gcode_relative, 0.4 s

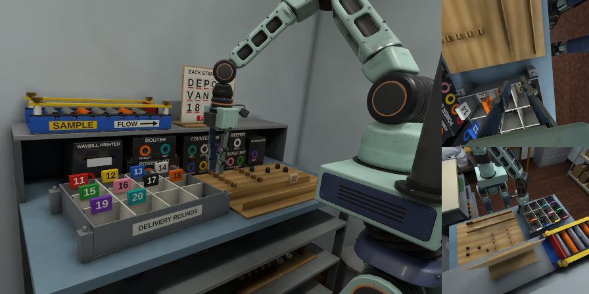R 445 166 918, 0 1 -100, -100 -6 0, 27. Base. Camera -208 680 1171, 76 -61 -23, -61 -79 9

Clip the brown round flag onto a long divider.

G91 G1 X-17.4 Y-95.2 Z0.1 A-0.1 B0.2 C-0.8 S27.0
